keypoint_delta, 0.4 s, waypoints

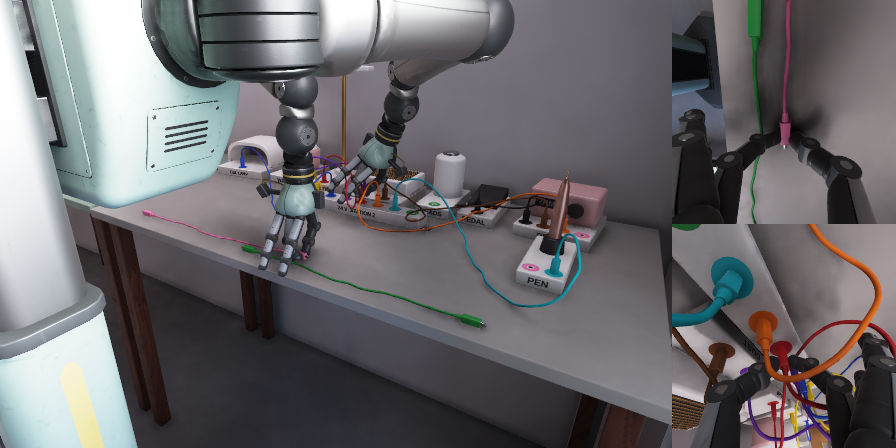R 65 339 1010, -33 92 22, -78 -13 -62, 7, tips 0 -13 143, 23 86 141, 0 11 146, -23 88 140. L -71 383 770, 0 100 -1, 53 1 85, 7, tips 0 15 144, 23 -91 139, 0 -10 146, -23 -90 139. Base. Camera 1180, 0 39 92, 100 1 0

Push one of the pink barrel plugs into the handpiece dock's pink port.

R500500500539505530465494472t500476502i500516488m500525500r500514489 L499502499496500493504500505t500492497i500505503m500510496r500508505 B500500500
